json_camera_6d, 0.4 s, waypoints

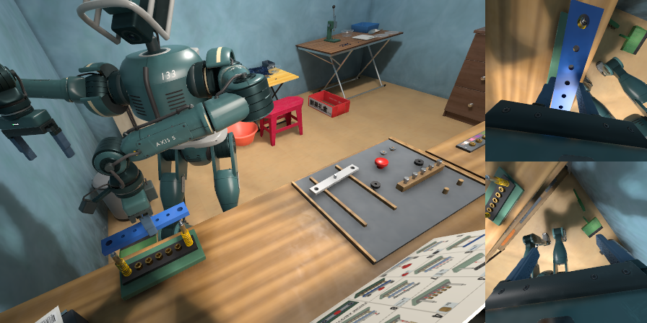R -533 -21 661, 13 79 60, -99 6 13, 110. L -231 154 595, 12 79 60, -48 -48 73, 40. Base. Camera 623, -13 -79 -60
{"right": {"position": [-0.533, -0.021, 0.661], "rotation": [-0.069, 0.612, -0.788, -0.990, 0.058, 0.132], "gripper": 0.110}, "left": {"position": [-0.231, 0.154, 0.595], "rotation": [-0.868, 0.376, -0.326, -0.483, -0.482, 0.731], "gripper": 0.040}, "base": [0.000, 0.000, 0.000]}

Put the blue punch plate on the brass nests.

{"right": {"position": [-0.533, -0.021, 0.660], "rotation": [-0.069, 0.611, -0.788, -0.990, 0.058, 0.132], "gripper": 0.110}, "left": {"position": [-0.242, 0.169, 0.601], "rotation": [-0.888, 0.351, -0.299, -0.446, -0.495, 0.746], "gripper": 0.030}, "base": [0.000, 0.000, -0.001]}
